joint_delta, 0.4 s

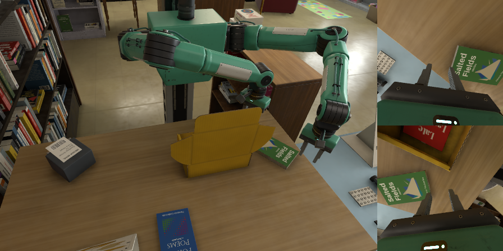R joints 112 -9 -108 91 -67 70 -33, 449 182 100, 0 0 -100, -82 -57 0, 42. L joints 107 45 -118 85 104 -76 -20, 663 331 70, 0 0 -100, -82 -57 0, 42. Torso joints 509. Base. Camera 1120 -268 750, -71 20 -67, 25 97 3

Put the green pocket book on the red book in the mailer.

R443475446492448446535500 L462493491497481540497500 T501 B500500500
